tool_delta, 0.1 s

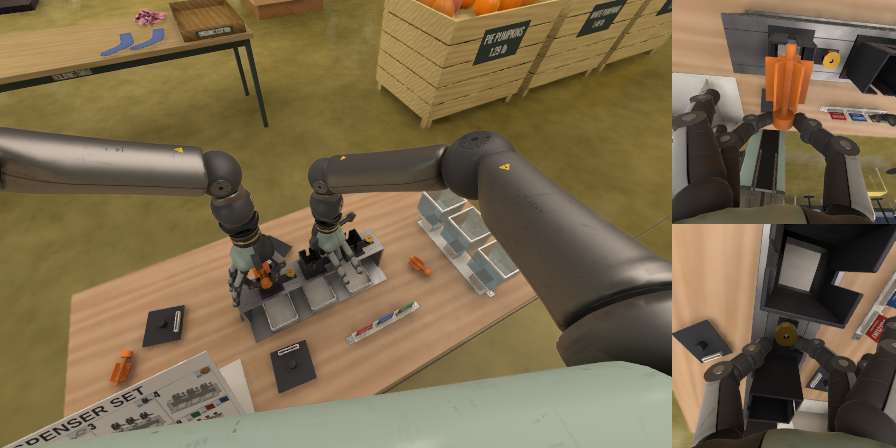R -22 713 414, -1 100 -2, 70 -1 -71, 23, tips 0 -23 145, 23 103 129, 0 18 146, -23 98 134. L -169 623 292, 9 98 -19, 89 0 45, 19, tips 0 18 144, 23 -78 145, 0 -18 146, -23 -78 145. Base. Camera 863, 0 80 60, 100 0 0

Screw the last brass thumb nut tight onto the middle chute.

R511503499500501486484t500500500i500500500m500494498r500504496 L500500500500500500486t500482492i500500500m500527487r500500500 B500500500
